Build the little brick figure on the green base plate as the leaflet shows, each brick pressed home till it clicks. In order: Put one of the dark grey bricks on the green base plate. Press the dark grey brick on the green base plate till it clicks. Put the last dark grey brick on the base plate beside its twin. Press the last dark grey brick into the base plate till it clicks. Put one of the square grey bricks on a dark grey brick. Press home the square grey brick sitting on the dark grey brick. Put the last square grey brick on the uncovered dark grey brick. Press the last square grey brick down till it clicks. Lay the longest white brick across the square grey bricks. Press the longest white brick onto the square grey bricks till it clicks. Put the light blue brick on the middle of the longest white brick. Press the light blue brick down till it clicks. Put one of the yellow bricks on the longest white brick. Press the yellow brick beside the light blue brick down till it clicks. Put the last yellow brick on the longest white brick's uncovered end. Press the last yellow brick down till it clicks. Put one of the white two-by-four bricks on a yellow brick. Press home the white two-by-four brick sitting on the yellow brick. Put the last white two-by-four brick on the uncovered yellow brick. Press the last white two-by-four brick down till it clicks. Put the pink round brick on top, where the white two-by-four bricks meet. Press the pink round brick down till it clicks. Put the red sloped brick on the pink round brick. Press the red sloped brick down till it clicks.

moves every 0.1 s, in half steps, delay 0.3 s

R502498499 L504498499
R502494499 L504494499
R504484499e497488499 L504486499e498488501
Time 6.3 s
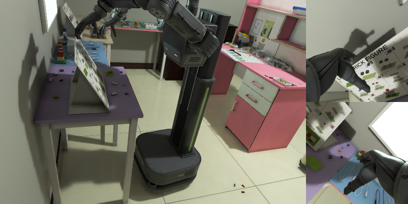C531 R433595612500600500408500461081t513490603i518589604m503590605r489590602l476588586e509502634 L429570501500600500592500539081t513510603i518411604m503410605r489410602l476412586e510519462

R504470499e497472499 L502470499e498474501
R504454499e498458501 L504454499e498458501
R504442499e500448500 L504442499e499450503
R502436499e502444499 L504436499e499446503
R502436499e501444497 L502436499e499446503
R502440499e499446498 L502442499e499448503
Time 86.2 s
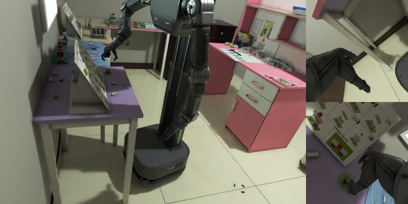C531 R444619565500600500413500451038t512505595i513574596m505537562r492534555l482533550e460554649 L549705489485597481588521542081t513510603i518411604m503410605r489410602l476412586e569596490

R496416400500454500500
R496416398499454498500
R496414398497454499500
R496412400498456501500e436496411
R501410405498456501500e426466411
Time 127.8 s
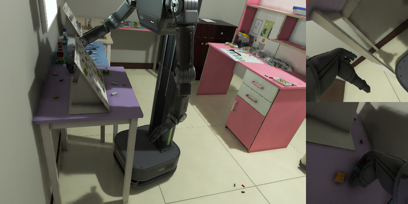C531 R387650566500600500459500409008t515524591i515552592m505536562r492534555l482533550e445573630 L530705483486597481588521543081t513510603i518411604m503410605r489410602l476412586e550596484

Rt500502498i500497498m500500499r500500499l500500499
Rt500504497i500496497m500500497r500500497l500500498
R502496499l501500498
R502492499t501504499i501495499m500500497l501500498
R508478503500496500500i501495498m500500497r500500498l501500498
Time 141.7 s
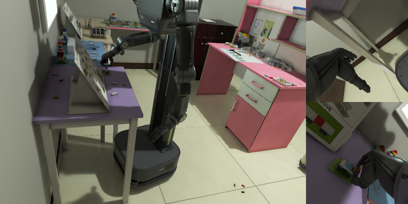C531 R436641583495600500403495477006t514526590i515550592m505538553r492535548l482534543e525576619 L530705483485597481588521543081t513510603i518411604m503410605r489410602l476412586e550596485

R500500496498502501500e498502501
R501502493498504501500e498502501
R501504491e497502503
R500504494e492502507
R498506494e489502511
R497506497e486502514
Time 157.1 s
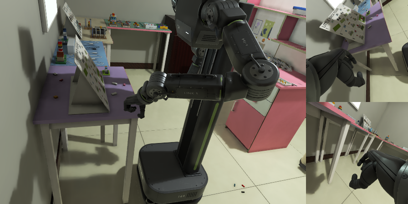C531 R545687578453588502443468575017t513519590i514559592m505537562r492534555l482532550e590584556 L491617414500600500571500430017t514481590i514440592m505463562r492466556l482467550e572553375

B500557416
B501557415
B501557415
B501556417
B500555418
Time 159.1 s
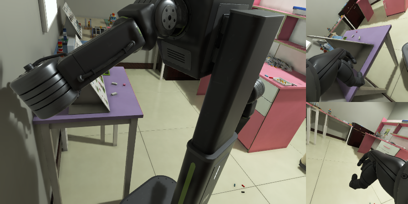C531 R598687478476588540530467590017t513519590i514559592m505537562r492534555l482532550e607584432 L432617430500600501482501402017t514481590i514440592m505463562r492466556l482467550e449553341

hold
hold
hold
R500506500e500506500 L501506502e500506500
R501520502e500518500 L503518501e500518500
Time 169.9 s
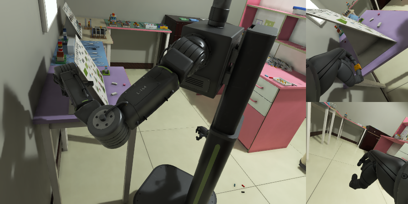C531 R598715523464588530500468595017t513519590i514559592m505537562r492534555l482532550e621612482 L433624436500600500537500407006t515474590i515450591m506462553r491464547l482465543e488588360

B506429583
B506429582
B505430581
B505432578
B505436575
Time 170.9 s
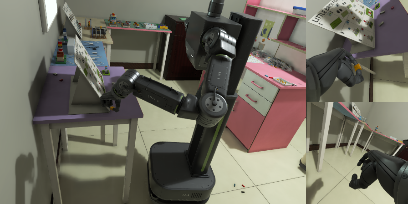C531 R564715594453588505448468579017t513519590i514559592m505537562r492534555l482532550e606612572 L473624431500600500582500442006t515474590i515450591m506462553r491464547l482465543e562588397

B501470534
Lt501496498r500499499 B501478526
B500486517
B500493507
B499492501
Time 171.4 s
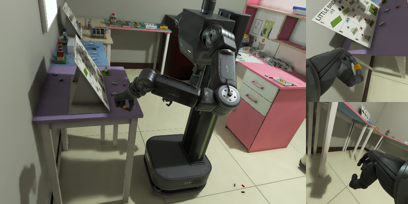C531 R549715609453588498437468570017t513519590i514559592m505537562r492534555l482532550e594612593 L484624434500600500589500455006t515474590i515450591m506462553r491464547l482465543e576588413

B497482499
B495467500
B493455500
B492445500
B491440500
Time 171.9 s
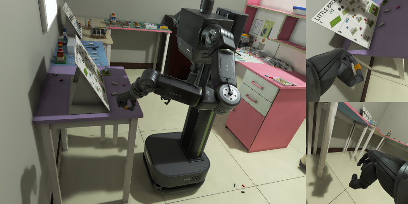C531 R547714616453588498436467569017t513519590i514559592m505537562r492534555l482532550e592612602 L484625439500600501590500456006t515474590i515450591m506462553r491464547l482465543e576588422

B491440501
B492444500
B493451500
B494461500
B496474500
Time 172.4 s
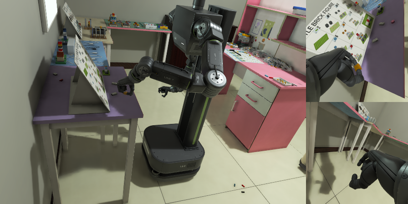C531 R543715648453588498436468569017t513519590i514559592m505537562r492534555l482532550e588612633 L480624472500600500590500456006t516474590i515450591m506462553r491464547l482465543e572588453

B498489500
hold
hold
hold
hold
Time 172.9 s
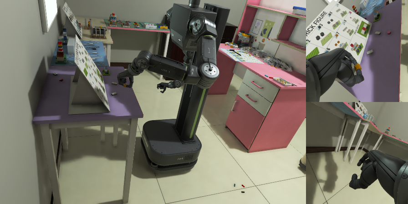C531 R541715660453588497436468569017t513519590i514559592m505537562r492534555l482532550e586612645 L478624484500600500590499456006t516474590i515450591m506462553r491464547l482465543e571588465

hold
hold
hold
hold
L486500529501496497500
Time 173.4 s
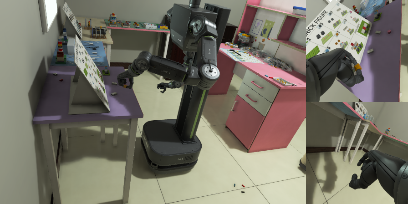C531 R541715659453588498436468569017t513519590i514559592m505537562r492534555l482532550e586612645 L478624483500600500590500456006t516474590i515450591m506462553r491464547l482465543e571588464

L471502561504490494500
L456500593507486491500
L447498610508484488500e421524528
L446496617509482490500e415508524
L447496620508482493500e415498524
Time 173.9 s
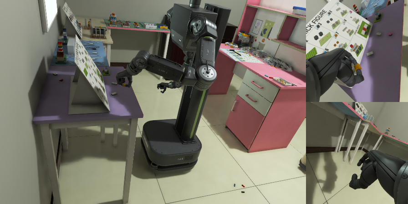C531 R541715659453588498436468569017t513519590i514559592m505537562r492534555l482532550e586612645 L474625491503600502592498460006t516474590i515450591m506462553r491464547l482465543e565592467

L450500622507480495500e416504534
L450502622507480497500e417506540
L450504622506478500500e420510547
L450504623507478501500e420508554
L450504623506478504500e421508560
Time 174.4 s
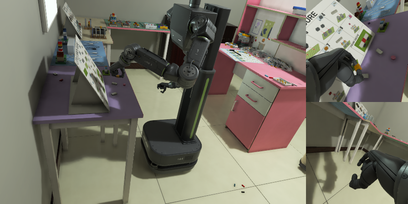C531 R541715659453588498436468569017t513519590i514559592m505537562r492534555l482532550e586612644 L464625514509599508596494472006t516474590i515450591m506462553r491464547l482465543e551593472

L450504623504478505500e423512572
L450502622504480505500e425506576
L450504622503480507500e427502581
L451514619501474508500e435508591
L454528616500468511500e445514604
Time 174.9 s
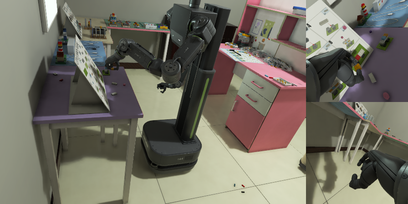C531 R541715659453588498436468569017t513519590i514559592m505537562r492534555l482532550e587612645 L451626542506599514599496489006t516474590i515450591m506462553r491464547l482465543e530595487

L457542608498462512500e451510604
L462554597498460512500e462510604
L473560571497464510500
L482560546499472507500
L494542522
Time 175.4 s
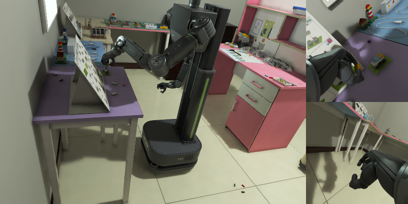C531 R541715659453588498436468569017t513519590i514559592m505537562r492534555l482532550e586612645 L440633566496599514599502512006t516474590i515450591m506462553r491464547l482465543e517597508

hold
L503506501501498502500
L502502499
hold
hold
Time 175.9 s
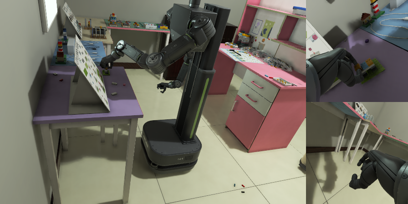C531 R541715659453588498436468569017t513519590i514559592m505537562r492534555l482532550e586612645 L438640572492599512597505524006t516474590i515450591m506462553r491464547l482465543e516599517

L502504499501502502500
L503508501501504502500
L501510502
L499506503
L499504503
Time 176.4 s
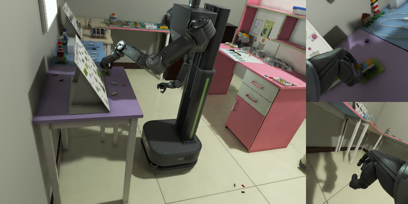C531 R541715659453588498436468569017t513519590i514559592m505537562r492534555l482532550e586612645 L438641573491599513597506523006t516474590i515450591m506462553r491464547l482465543e517600517

L498504501
hold
hold
hold
L502502499
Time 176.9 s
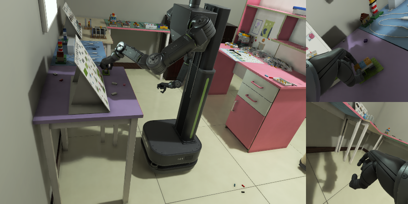C531 R541715659453588498436468569017t513519590i514559592m505537562r492534555l482532550e586612645 L437643573491599513597506523005t516474589i515450591m506462553r491464547l482465543e517600517

L499502498
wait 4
Lt499498500i500503499
L501500497t499500500i500501500
Lt500501500i500499500
L501500497t500502500i500498500
L502498499t500503501i500498500
L502494499t500503500i500497500
L503478501499500498500t499506501i499493500m500501504r500501503l500500502
L507466501500500496500t499503500m500500505l500501503
L521468504501500491500m500500505r500502506l501502505e494490490
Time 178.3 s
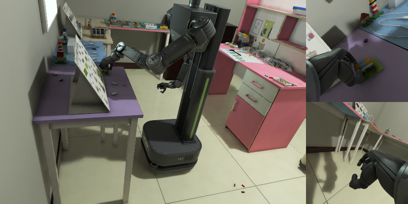C531 R541715659453588498436468569017t513519590i514559592m505537562r492534555l482532550e586612645 L437643573491599513597506523009t516477590i515448591m506462553r491464547l482465543e517600517

L535484507503500490500t499500500m500500505r500500503e496490484
L533502506501500493500m500500504r500500503l500500503e497492486
L520514503m500501504r500500502l500500501e496492491
L508522499l500500501e499498496
L504524499m500500501l500500501
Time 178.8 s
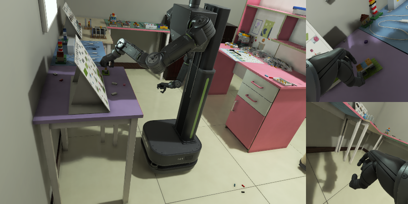C531 R541715659453588498436468569017t513519590i514559592m505537562r492534555l482532550e586612645 L441638574495599513597501523016t514481590i514441591m506463559r491465552l482467548e516598515

L504526499r500500501
L504530499i499498502
L504532499i499499503l501500501
L506530498i499498505r500501501
L508526499i499498506
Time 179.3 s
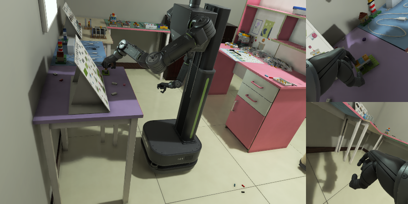C531 R542715659453588498436468569017t513519590i514559592m505537562r492534555l482532550e586612645 L442641574495599514597502523016t514481590i515441588m505463562r491465554l482467549e516598515

L508520499500500494500i499498507
L506510500i499498508
L506500500i498499508
L505490502
L505482502i498499506e489484494
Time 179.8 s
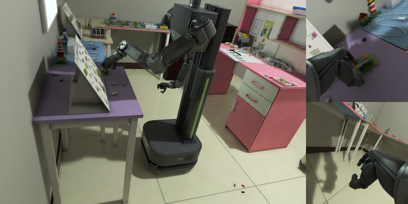C531 R542715659453588498436468569017t513519590i514559592m505537562r492534555l482532550e586612644 L443641574494599513597503523016t514481590i515440588m505463562r491466555l482467550e516598514

L504486500e488482492
L502490499i500500501
Li500501497
Li501501495
hold
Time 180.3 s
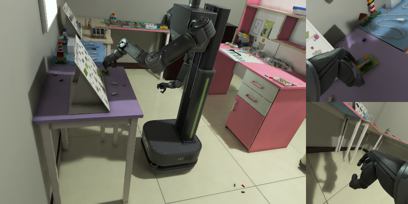C531 R541715659453588498436468569017t513519590i514559592m505537562r492534555l482532550e586612645 L443638574496599513597500523017t514481590i513439597m505463562r491466556l482467550e514596513

Li500500498
L501488493500506500500
L503468480496516500500e491476467
L504458457494528500500e495464439
L508458428491536499500
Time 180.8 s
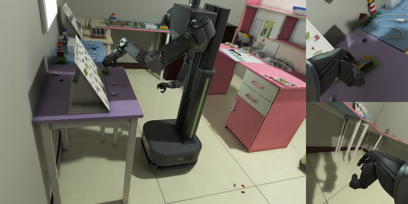C531 R541715659453588498436468569017t513519590i514559592m505537562r492534555l482532550e586612645 L443637574497599513597500522016t514481590i514440592m505463562r491466556l482467550e514595513

L511468405491540499500
L516476390489542500500
L520484384489542500500
L524486383490542502500
L524488383490542502500e554456403
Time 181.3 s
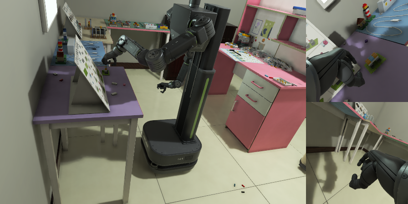C531 R541715659453588498436468569017t513519590i514559592m505537562r492534555l482532550e586612645 L445630562499600508600501500016t514481590i514440592m505463562r491466555l482467550e516588496

L523488381488542503500
L523490381488540503500
L524492383489540504500
L527504386491540504500
L531522390491540506500
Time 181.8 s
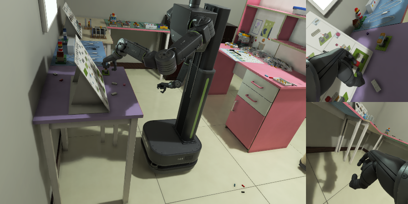C531 R541715659453588498436468569017t513519590i514559592m505537562r492534555l482532550e586612645 L449628536499600500595501469016t514481590i514440592m505463562r491466556l482467550e528580476

L536544397490536506500
L541562408490534506500
L537568427491534506500
L527566450494534507500
L515552472496528506500
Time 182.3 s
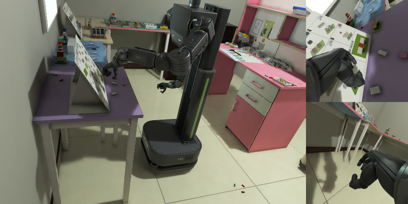C531 R541715659453588498436468569017t513519590i514559592m505537562r492534555l482532550e586612645 L456632512494600494583501444016t514481590i514440592m505463562r491466556l482467550e542575465

hold
L502512499
L501502502498502501500
hold
hold
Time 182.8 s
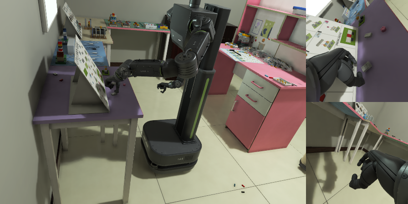C531 R541715659453588498436468569017t513519590i514559592m505537562r492534555l482532550e586612645 L460643504489599492570502429016t514481590i514440592m505463562r491466556l482467550e545577465

L506512510499502498500
L509524518
L509530518e492508507
L507528512
L503524507
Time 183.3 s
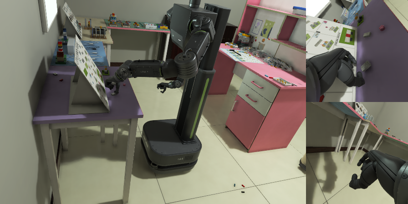C531 R541715659453588498436468569017t513519590i514559592m505537562r492534555l482532550e586612645 L460644504489599491569501428016t514481590i514440592m505463562r492466556l482467550e545577465

L502518506
L501510504
hold
hold
hold
